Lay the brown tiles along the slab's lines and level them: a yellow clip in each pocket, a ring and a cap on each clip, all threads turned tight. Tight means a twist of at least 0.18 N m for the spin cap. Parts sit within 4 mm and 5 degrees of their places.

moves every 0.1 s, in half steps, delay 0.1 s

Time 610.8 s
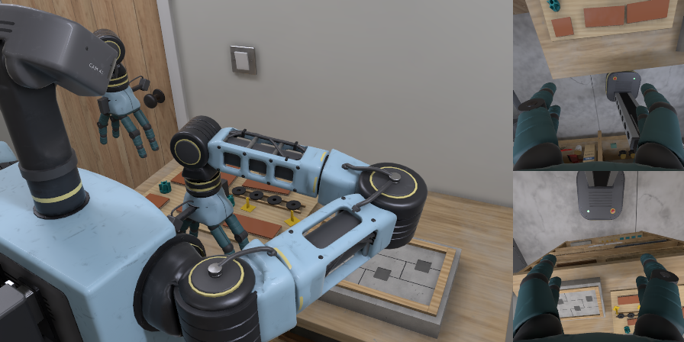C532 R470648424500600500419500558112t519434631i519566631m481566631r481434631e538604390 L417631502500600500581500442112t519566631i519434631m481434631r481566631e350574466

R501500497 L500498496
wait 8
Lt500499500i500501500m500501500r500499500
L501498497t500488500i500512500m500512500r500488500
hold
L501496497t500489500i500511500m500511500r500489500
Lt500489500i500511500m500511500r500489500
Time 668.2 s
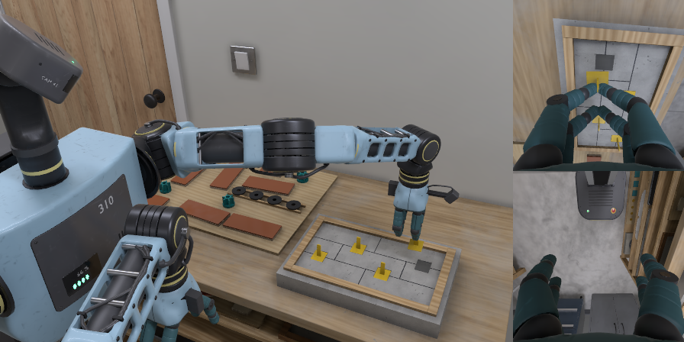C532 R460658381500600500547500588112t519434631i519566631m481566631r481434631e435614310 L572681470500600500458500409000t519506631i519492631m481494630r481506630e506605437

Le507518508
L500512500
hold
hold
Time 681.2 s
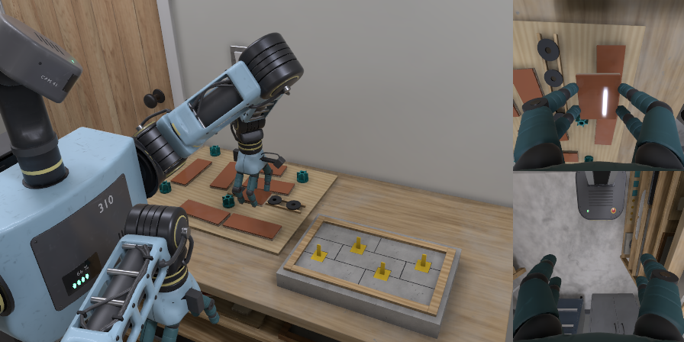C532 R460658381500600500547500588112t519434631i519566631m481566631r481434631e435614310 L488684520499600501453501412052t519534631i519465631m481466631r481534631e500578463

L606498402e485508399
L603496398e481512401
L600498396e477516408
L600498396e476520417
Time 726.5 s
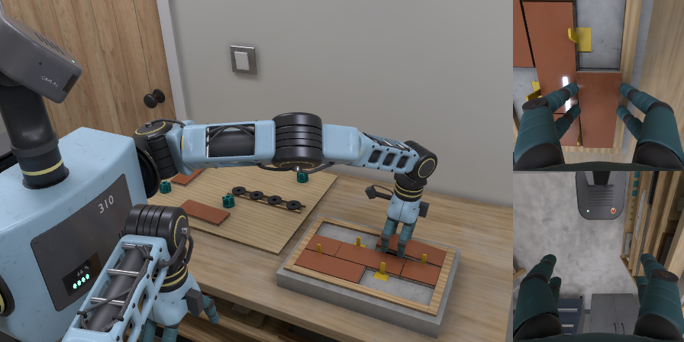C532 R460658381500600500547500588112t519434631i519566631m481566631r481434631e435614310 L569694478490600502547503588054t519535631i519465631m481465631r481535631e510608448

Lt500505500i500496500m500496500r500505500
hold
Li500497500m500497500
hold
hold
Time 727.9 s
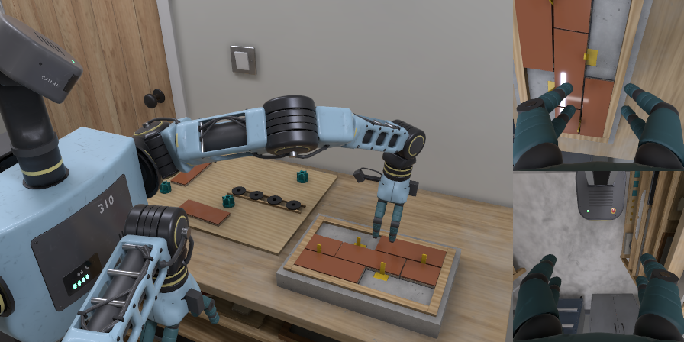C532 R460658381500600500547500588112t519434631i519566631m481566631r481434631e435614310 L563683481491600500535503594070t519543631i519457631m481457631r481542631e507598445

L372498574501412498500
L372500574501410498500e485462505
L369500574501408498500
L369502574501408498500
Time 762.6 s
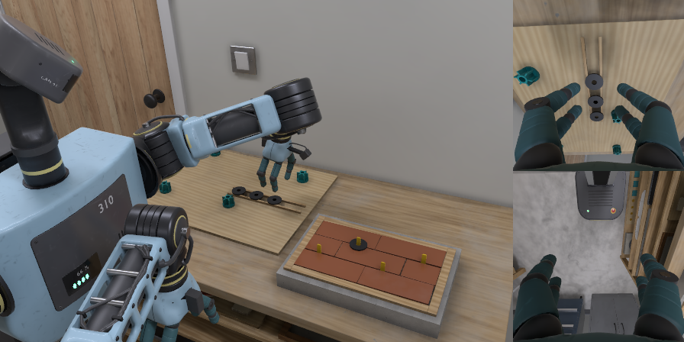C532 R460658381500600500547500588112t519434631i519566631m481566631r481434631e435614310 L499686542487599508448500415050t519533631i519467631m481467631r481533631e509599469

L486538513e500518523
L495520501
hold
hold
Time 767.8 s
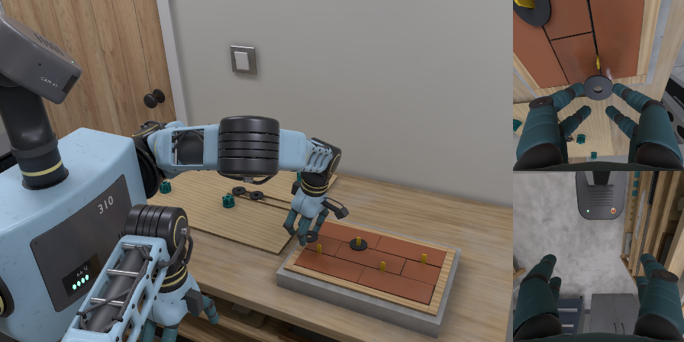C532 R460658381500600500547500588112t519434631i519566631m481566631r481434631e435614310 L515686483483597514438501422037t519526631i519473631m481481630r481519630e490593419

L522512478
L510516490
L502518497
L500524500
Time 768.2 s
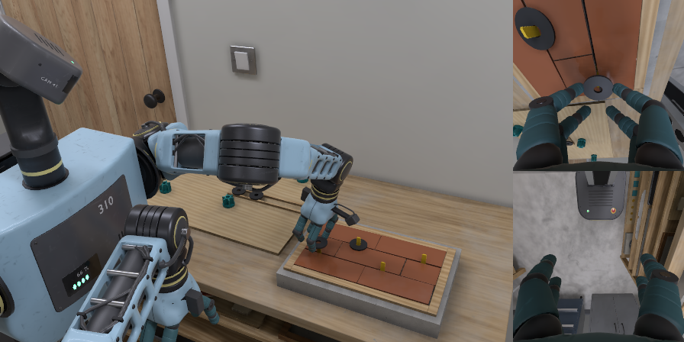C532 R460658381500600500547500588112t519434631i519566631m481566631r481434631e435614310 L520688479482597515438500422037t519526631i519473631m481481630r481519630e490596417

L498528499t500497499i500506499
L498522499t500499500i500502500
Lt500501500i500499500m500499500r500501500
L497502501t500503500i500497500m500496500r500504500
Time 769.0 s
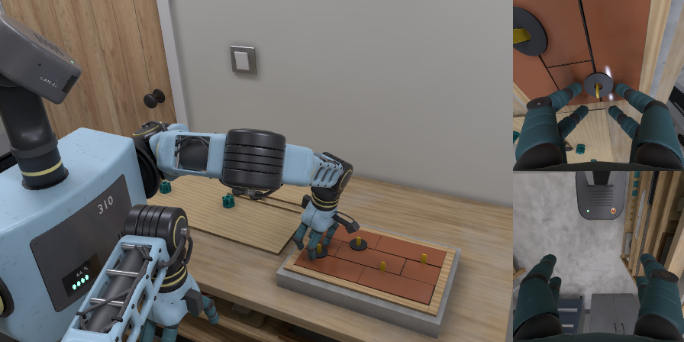C532 R460658381500600500547500588112t519434631i519566631m481566631r481434631e435614310 L520693479483597514438501422044t519530631i519470632m481477630r481523630e492599418

Lr500504500
Li500499499m500498500
Li500503500
hold
Lt500499500
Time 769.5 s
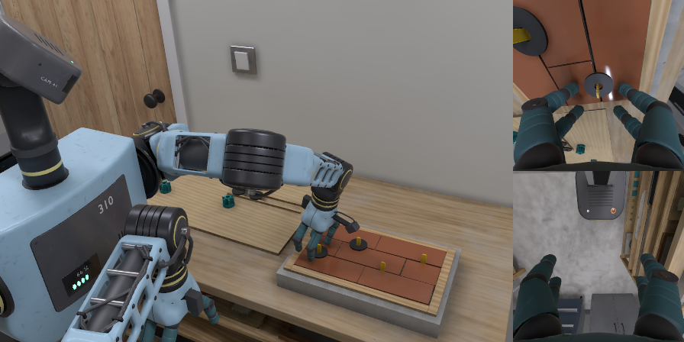C532 R460658381500600500547500588112t519434631i519566631m481566631r481434631e435614310 L520693479483597514438500422053t519534631i519465631m481470631r481531631e492599418

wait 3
Lt500499500
L499500502
hold
Lt500499500
Lt500498500
hold
hold
L498480499t500501500i500498500m500498500r500502500
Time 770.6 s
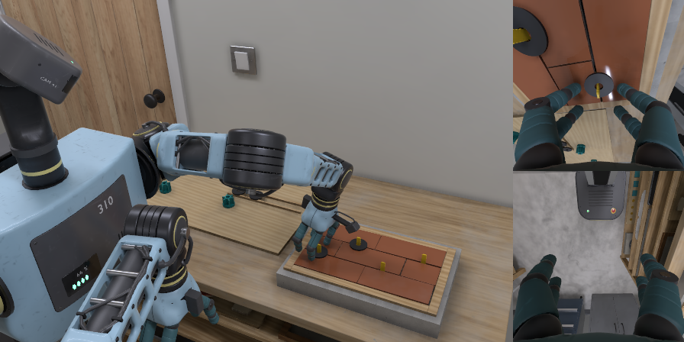C532 R460658381500600500547500588112t519434631i519566631m481566631r481434631e435614310 L520693479483597514438500422048t519533631i519469631m481469631r481531631e492599418

L497458501e489476498
L495440504t500501500m500498500e483466497
L489436515e489454512
L474454545500498500500e506454534
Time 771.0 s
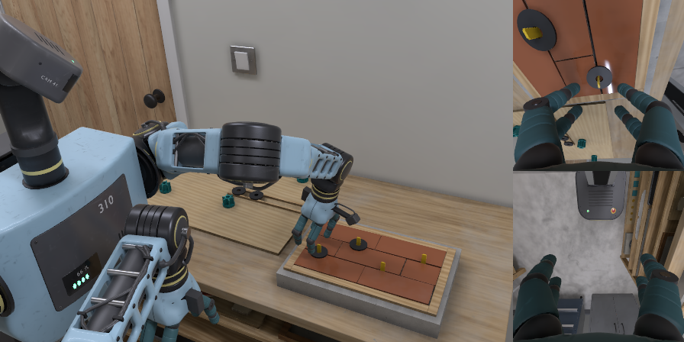C532 R460658381500600500547500588112t519434631i519566631m481566631r481434631e435614310 L520686479483597514438501422050t519533631i519467631m481468631r481533631e490595418

L459474578499496502500e527462553
L445494607499494502500e543476569
L438502623501492503500e552496574
L433506628502492501500e554504582
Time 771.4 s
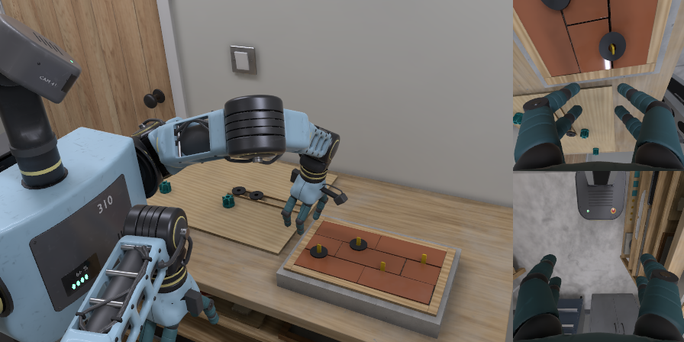C532 R460658381500600500547500588112t519434631i519566631m481566631r481434631e435614310 L515682489482598513439500421050t519533631i519467631m481468631r481533631e493588425

L431504631502492501500e553506591
L429504630502492501500e549506603
L431504631502492501500e542508610
L431504631503492502500e534510617
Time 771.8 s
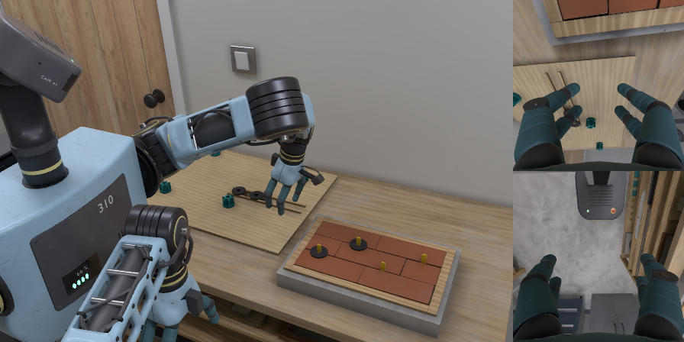C532 R460658381500600500547500588112t519434631i519566631m481566631r481434631e435614310 L502683513481597512444499417050t519533631i519467631m481467631r481533631e502588441

L431504631504492500500
L431502631504492500500
L432504629503492499500
L434512621502492501500
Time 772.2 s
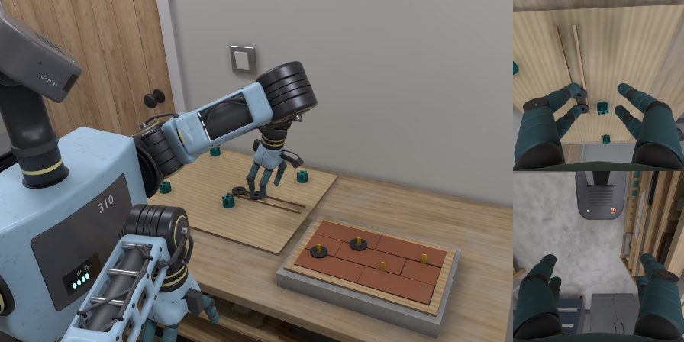C532 R460658381500600500547500588112t519434631i519566631m481566631r481434631e435614310 L491684535480597512448499415050t519533631i519467631m481467631r481533631e506590461

L441526609502494501500
L457542579
L475550548503498499500e493526560
L489540519
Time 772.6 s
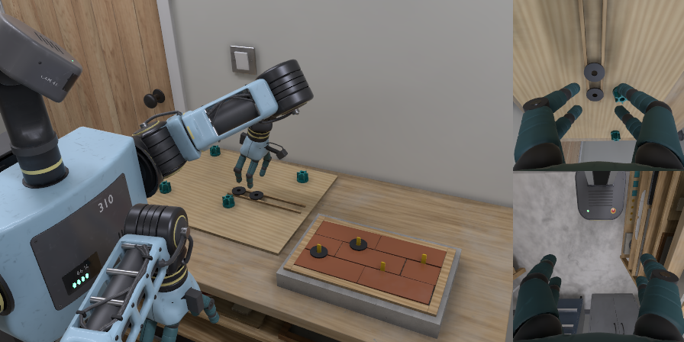C532 R460658382500600500547500588112t519434631i519566631m481566631r481434631e435614310 L482689552479597511451499413050t519533631i519467631m481467631r481533631e506595480

hold
hold
hold
hold
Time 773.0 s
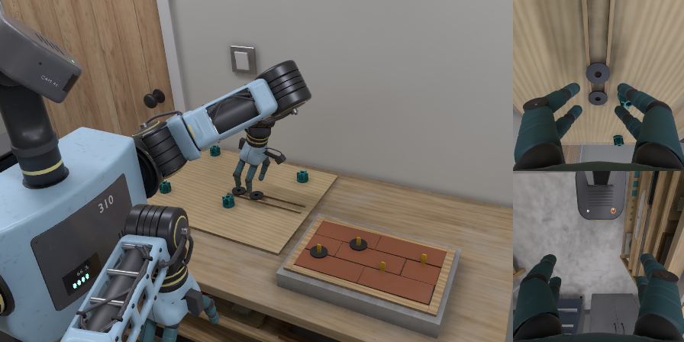C532 R460658381500600500547500588112t519434631i519566631m481566631r481434631e435614310 L482693553479597512451500413050t519533631i519467631m481467631r481533631e506597484

hold
L496518502
L496538502
L496554502
L499552502
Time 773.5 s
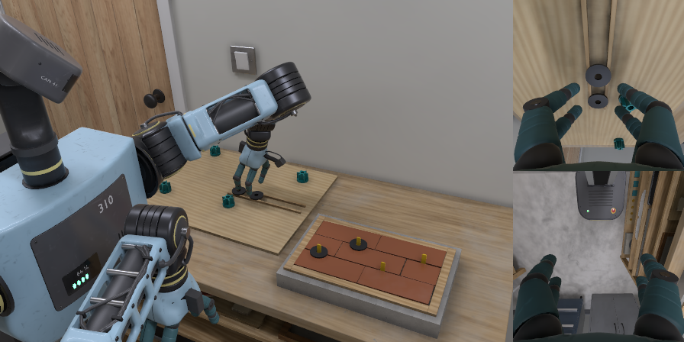C532 R460658381500600500547500588112t519434631i519566631m481566631r481434631e435614310 L481697554479597512451500413050t519533631i519467631m481467631r481533631e505598486

L497536501
hold
hold
Lt500494500i500506500m500506500r500494500
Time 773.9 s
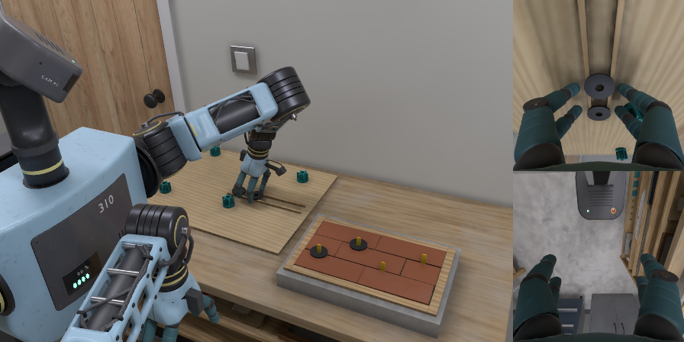C532 R460658381500600500547500588112t519434631i519566631m481566631r481434631e435614310 L481703554479597512451500413050t519533631i519467631m481467631r481533631e505602489

Lt500488500i500512500m500512500r500488500
L498500499t500488500i500512500m500512500
Lt500498500i500504500m500504500r500496500
Lt500497499i500508498m500504499r500496499
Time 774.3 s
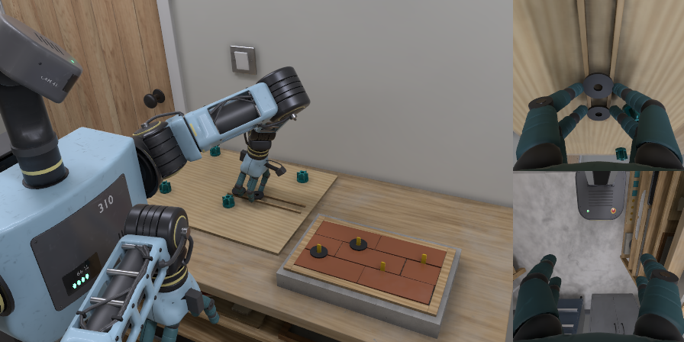C532 R460658381500600500547500588112t519434631i519566631m481566631r481434631e435614310 L481703554479597512451500413037t519526632i519472632m481477631r481523631e505602489

Lt500494498i500512497m500506498r500494498
Lt500496499i500507498m500502499r500498499
Lt500497499i500504499m500499500r500501500
Lt500498499
hold
Lt500495499i500507499m500502500r500498500
hold
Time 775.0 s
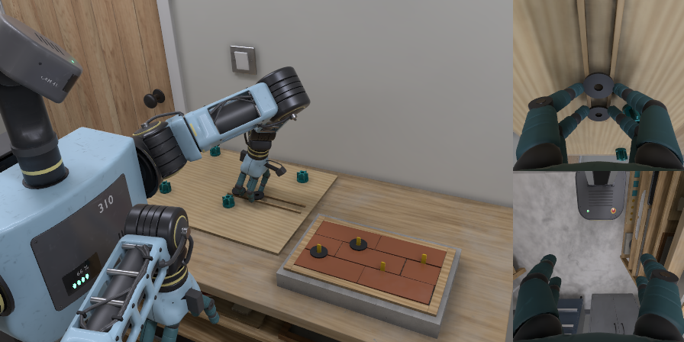C532 R460658381500600500547500588112t519434631i519566631m481566631r481434631e435614310 L482703554479597512451500413038t519527631i519473631m481479630r481522630e505602489

hold
L498472499
L499442497
L507410488502502501500
L518396473500504500500i500509498e505452436
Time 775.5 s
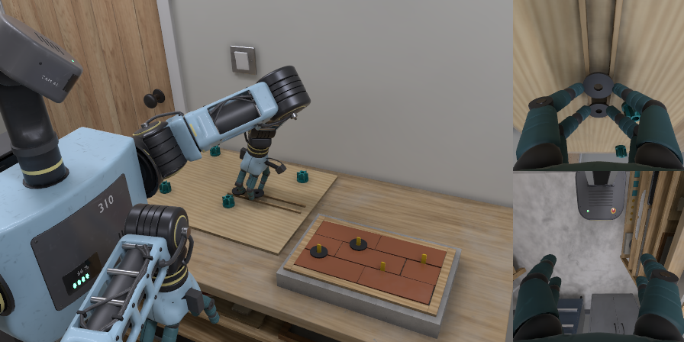C532 R460658382500600500547500588112t519434631i519566631m481566631r481434631e435614310 L482699554479597512451500413037t519526631i519473631m481481630r481519630e506600487

L542414448500514500500t500494499i500510497m500502499r500498499e505452415
L564446422500524500500t500493499i500511497m500503499r500497499e503458403
L581476404500534500500t500492499i500512497m500504499r500496499e502470393
L587492398500536500500t500491498i500513497m500505499r500495499e498478392
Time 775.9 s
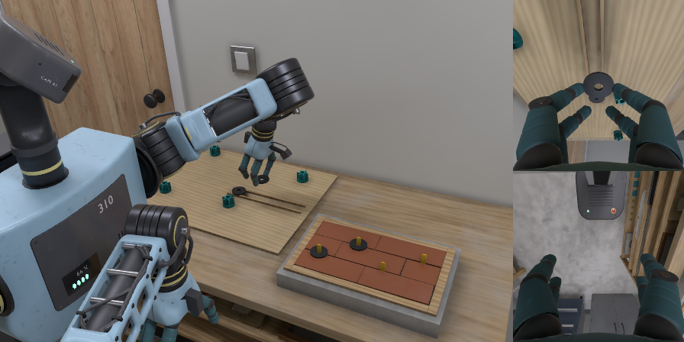C532 R460658381500600500547500588112t519434631i519566631m481566631r481434631e435614310 L488685547480597514445501416036t519526631i519474631m481482629r481518629e507593474

L588498396498538499500i500515496m500505498r500495498e493486397
L586498395498536499500t500491498e488490401
L586498395498536499500r500498499e484494405
L586498395498536499500e479494409
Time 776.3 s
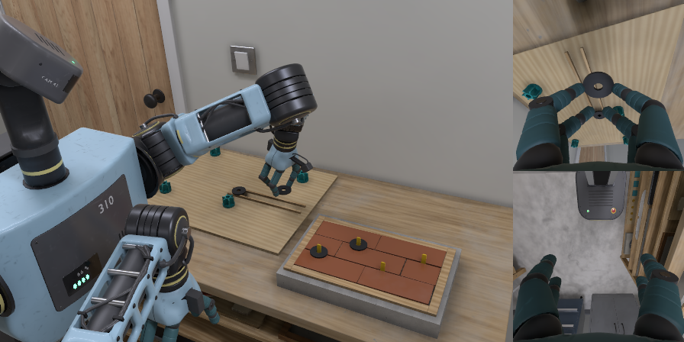C532 R460658381500600500547500588112t519434631i519566631m481566631r481434631e435614310 L503684530484597518429501430035t519525631i519474631m481487628r481513628e506589456

L588500396498538499500e477500417
L588500396498538499500e475504423
L588500396498538499500e476508430
L588498396498536499500e475510435
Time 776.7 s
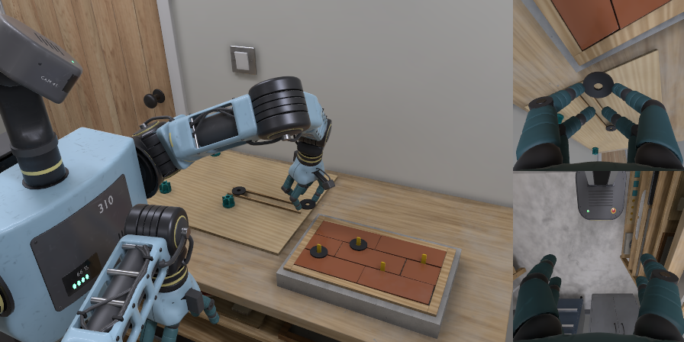C532 R460658381500600500547500588112t519434631i519566631m481566631r481434631e435614310 L516684515487597520417501445035t519525631i519474631m481488627r481512627e502589441

L588498396498536499500e478514443
L586498395498536499500e479516449
L586498395498538499500e481518457
L588498396498538499500e486520464
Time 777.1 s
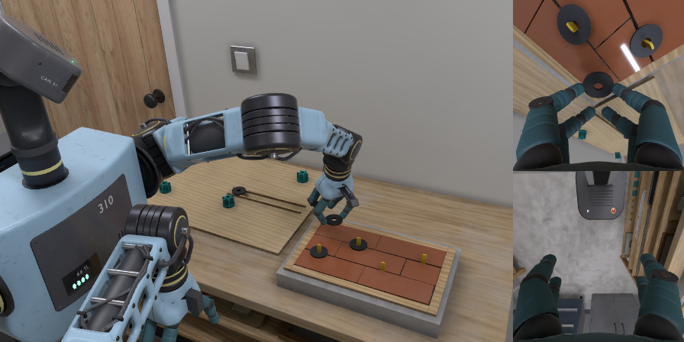C532 R460658381500600500547500588112t519434631i519566631m481566631r481434631e435614310 L532684498492597522407500464035t519525631i519474631m481488627r481512627e498591431

L587500398498538499500e489524471
L584500403498534499500e494526478
L569506417498528499500e501526487
L551512440498520499500
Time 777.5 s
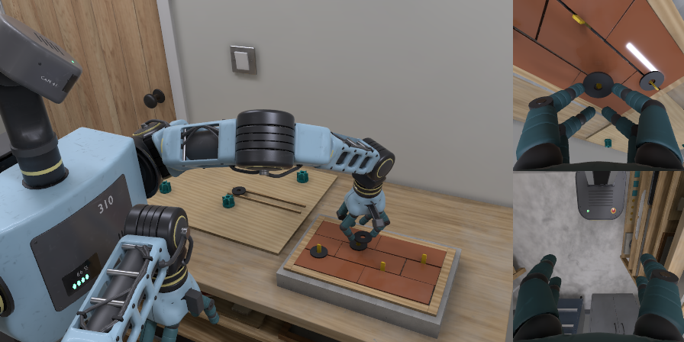C532 R460658381500600500547500588112t519434631i519566631m481566631r481434631e435614310 L547685480496597523401500485035t519525631i519474631m481488627r481512627e496595425

L529512466499512497500
hold
Lt500493498i500513497m500498501r500502501
Lt500495499i500508498m500494502r500506502
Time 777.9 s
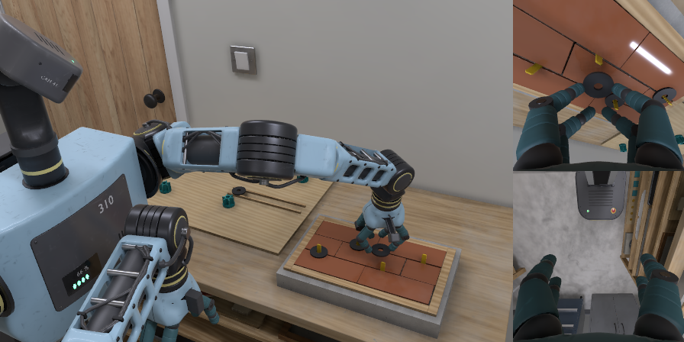C532 R460658381500600500547500588112t519434631i519566631m481566631r481434631e435614310 L556687470499597523400500496035t519525631i519474631m481488627r481512627e496598424

L497498501498500499500t500496499i500507498m500493502r500507502
Li500507499m500494502
hold
L497498489
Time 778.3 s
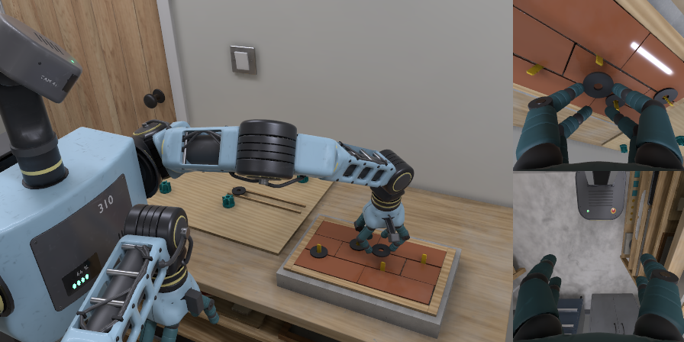C532 R460658381500600500547500588112t519434631i519566631m481566631r481434631e435614310 L556687470500597523400501496036t519526631i519473631m481482629r481518629e496598424

L497498468
L496502459499500502500
L497508461
L496512475
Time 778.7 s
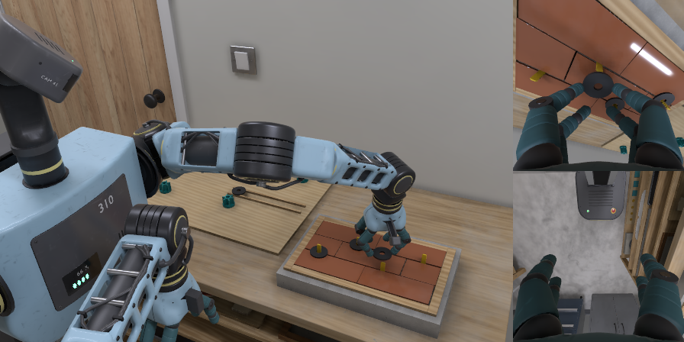C532 R460658381500600500547500588112t519434631i519566631m481566631r481434631e435614310 L556687467500597523400501496036t519526631i519473631m481481630r481519629e495598422

L497516489
L497522498
L497528501
L497526501t500498500i500504499
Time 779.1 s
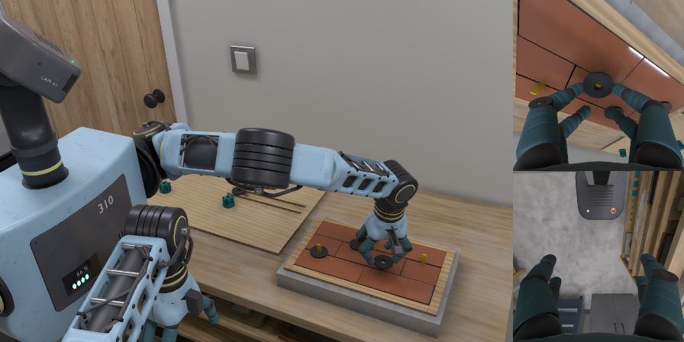C532 R460658381500600500547500588112t519434631i519566631m481566631r481434631e435614310 L556689463499597522400500496036t519526631i519473631m481481630r481519629e495600421

Lt500501500i500500499
Lt500502500i500498500m500498500r500502500
Lt500504500i500496500m500495500r500505500
Lt500505500i500495501m500490501r500509501
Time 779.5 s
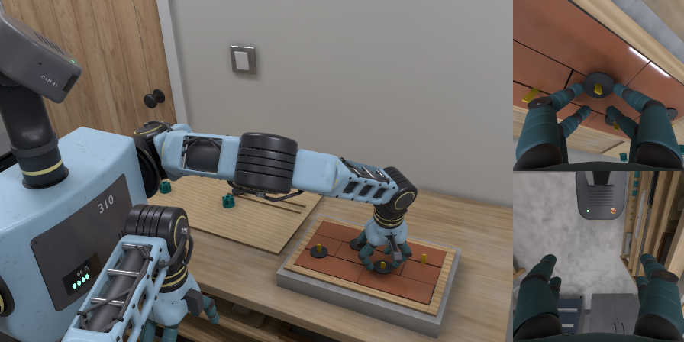C532 R460658381500600500547500588112t519434631i519566631m481566631r481434631e435614310 L556693463499597522400500496039t519527631i519472631m481481630r481520629e496602421

Lt500504500i500496500m500491501r500509501
Lt500502500i500499500m500493501r500507501
hold
Lm500497500r500503501
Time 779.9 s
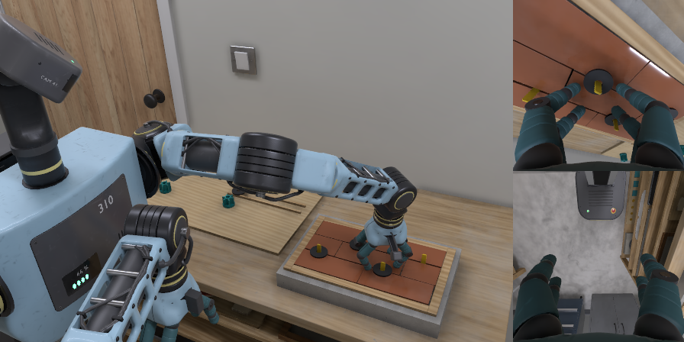C532 R460658381500600500547500588112t519434631i519566631m481566631r481434631e435614310 L556693463499597522400500496048t519531631i519468631m481472631r481528630e496602421

hold
hold
L497478501t500502500i500499500m500498500r500502500
L497458501m500498500r500502500e493476500
L495440504e488466500
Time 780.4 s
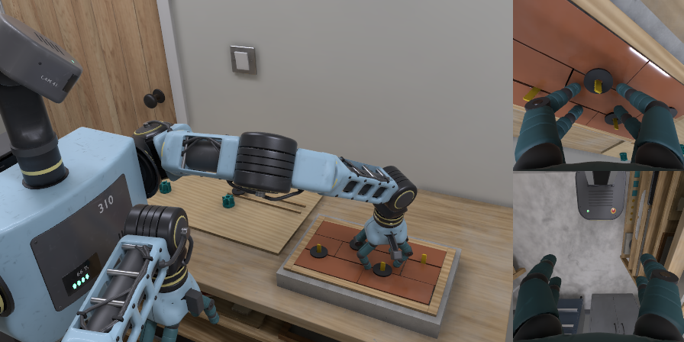C532 R460658381500600500547500588112t519434631i519566631m481566631r481434631e435614310 L556691464499597522400500496048t519532631i519468631m481468631r481531631e496602421

L487438511502498501500e487464499
L467452534502488501500
L442472561502476501500
L420490586500464500500
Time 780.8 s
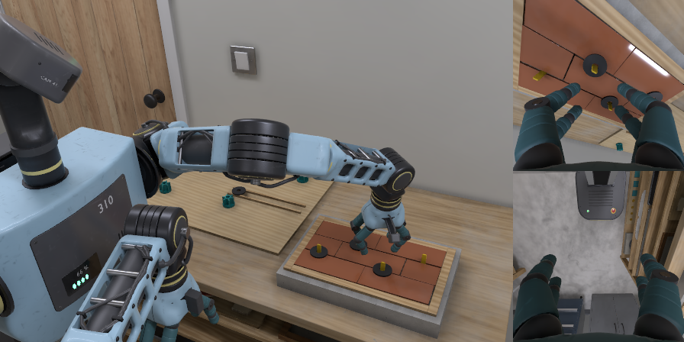C532 R460658381500600500547500588112t519434631i519566631m481566631r481434631e435614310 L553682466498597523400500493050t519533631i519468631m481467631r481533631e493596421

L410498600500460500500e505478519
L405500604500458500500e512478528
L402502605502456501500e517480535
L401502607502456501500
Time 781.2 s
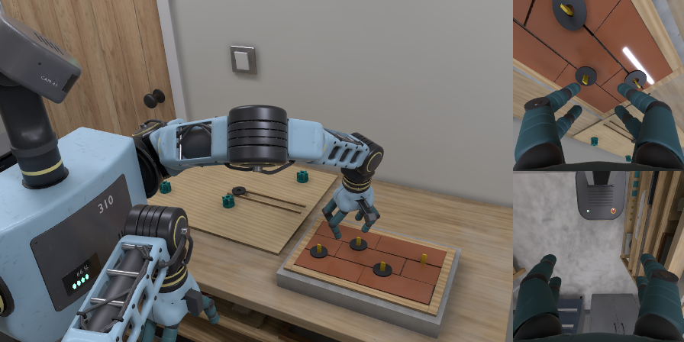C532 R460658381500600500547500588112t519434631i519566631m481566631r481434631e435614310 L539682483494598521404500471050t519533631i519468631m481467631r481533631e493592423

L401502607502456501500
L401502607502456501500
L401502607502456501500e533494563
L401502607501456503500e534494573
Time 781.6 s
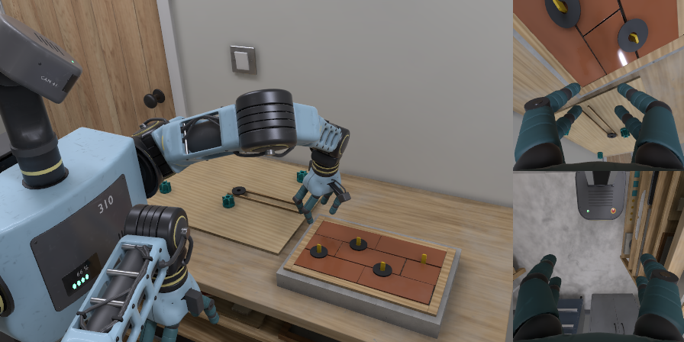C532 R460658381500600500547500588112t519434631i519566631m481566631r481434631e435614310 L522682500489597519415500448050t519533631i519468631m481467631r481533631e497589431

L401502607501456503500e533496582
L401502607502456501500
L401502607502456501500
L401500607502458501500
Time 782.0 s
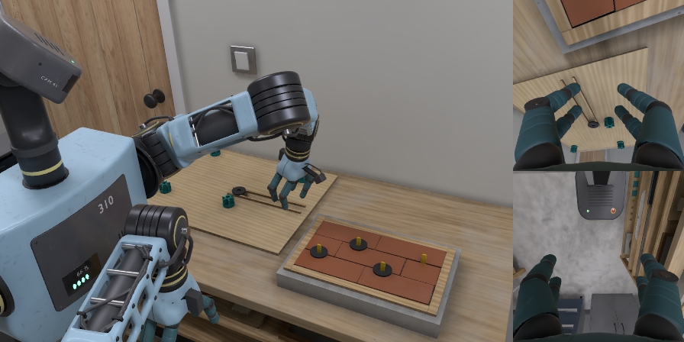C532 R460658381500600500547500588112t519434631i519566631m481566631r481434631e435614310 L508683516484597516428499430050t519533631i519468631m481467631r481533631e502588444

L401502607502458501500e522516605
L401502607503458502500e515518610
L401502607503456502500
L401500607502456501500
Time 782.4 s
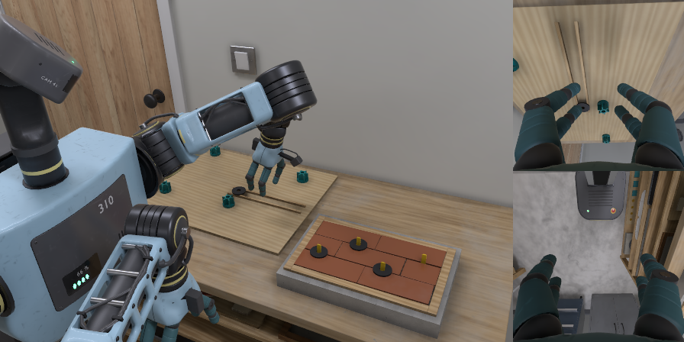C532 R460658381500600500547500588112t519434631i519566631m481566631r481434631e435614310 L490684536479597511451499413050t519533631i519468631m481467631r481533631e506589462

L402502605502458501500
L407510601502460501500
L417524588502466501500
L441540563502476501500
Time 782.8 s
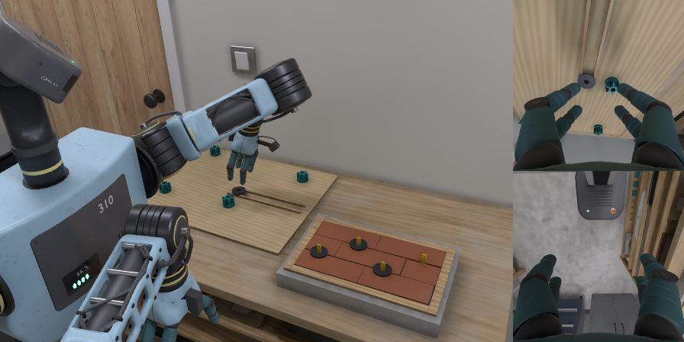C532 R460658381500600500547500588112t519434631i519566631m481566631r481434631e435614310 L474685553477597505473499404050t519533631i519468631m481467631r481533631e506595482

L465550537e483526557
L484540516
hold
hold
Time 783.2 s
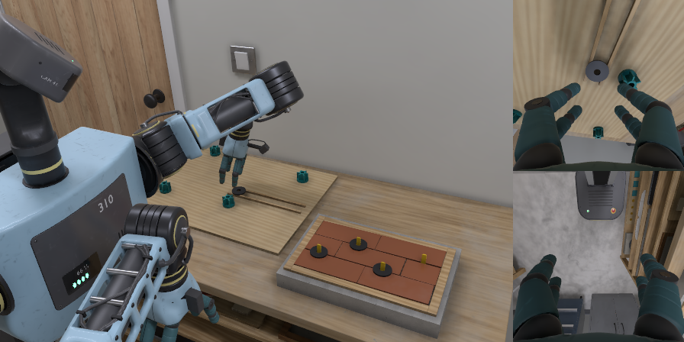C532 R460658382500600500547500588112t519434631i519566631m481566631r481434631e435614310 L468692559476597504481499402050t519533631i519468631m481467631r481533631e503601494

hold
L498498499
hold
L500502500501504498500
L499508502501508494500
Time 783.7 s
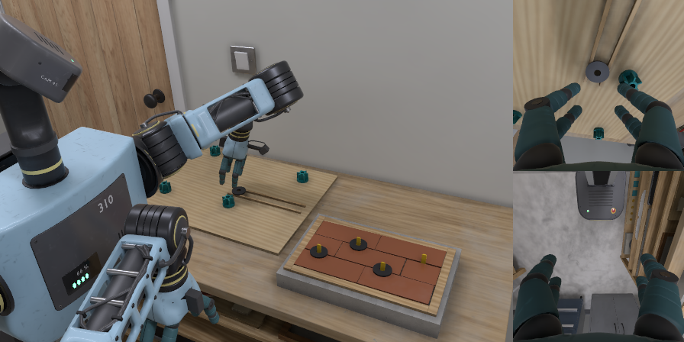C532 R460658381500600500547500588112t519434631i519566631m481566631r481434631e435614310 L468692559476597504481499402050t519533631i519468631m481467631r481533631e502601494

L498514503499516490500
L497520505496520486500
L497526505496520486500
L499532506499516490500
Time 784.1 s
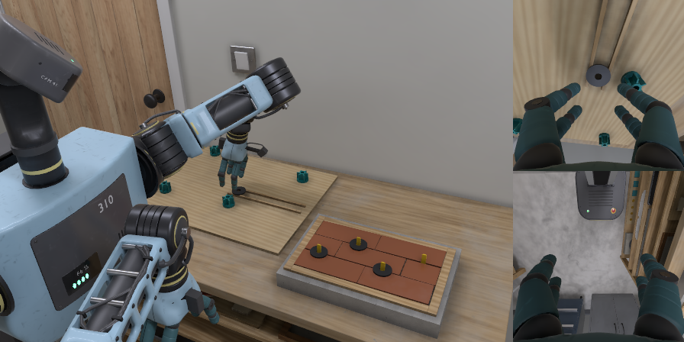C532 R460658381500600500547500588112t519434631i519566631m481566631r481434631e435614310 L468695560482598505472500404050t519533631i519468631m481467631r481533631e501600496

L500536504
L499538502499504497500
L498532499
hold
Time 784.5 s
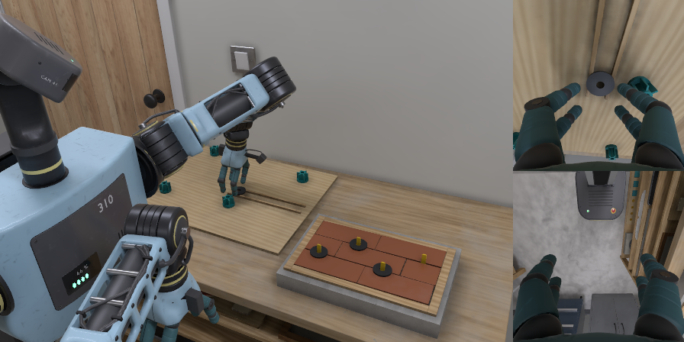C532 R460658381500600500547500588112t519434631i519566631m481566631r481434631e435614310 L468701561485599505467500406050t519533631i519468631m481467631r481533631e499601500

hold
hold
Lt500488500i500512500m500512500r500488500
hold
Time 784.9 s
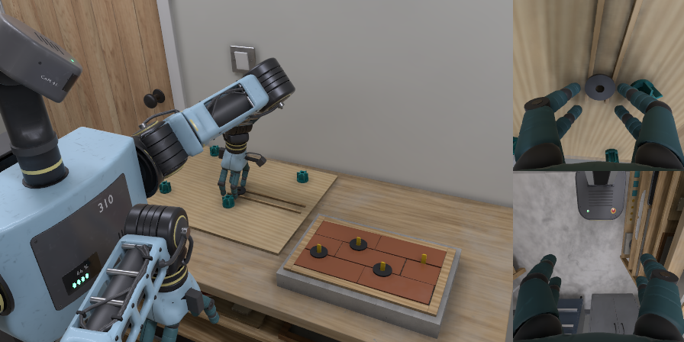C532 R460658381500600500547500588112t519434631i519566631m481566631r481434631e435614310 L468703561485599505467500406049t519533631i519468631m481468631r481532631e498602502

Lt500489500m500511500r500489500
Lt500498499i500504499m500503499r500497499
L497500501t500495498i500509497m500505498r500495498
Lt500492497i500514496m500508497r500492497
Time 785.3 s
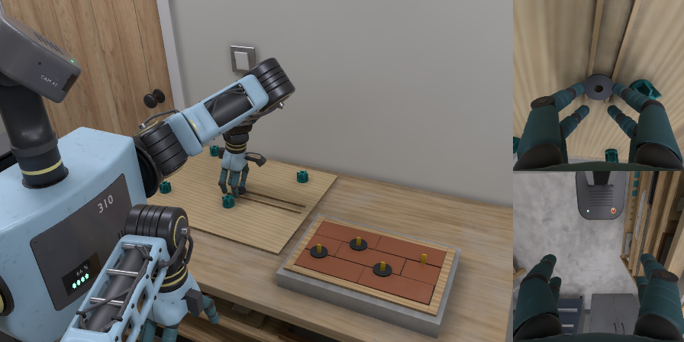C532 R460658381500600500547500588112t519434631i519566631m481566631r481434631e435614310 L468703560486599505467500406036t519526632i519474632m481478631r481521631e498602502

Li500513496r500492497
Lt500489498i500514496m500508498r500492498
hold
hold
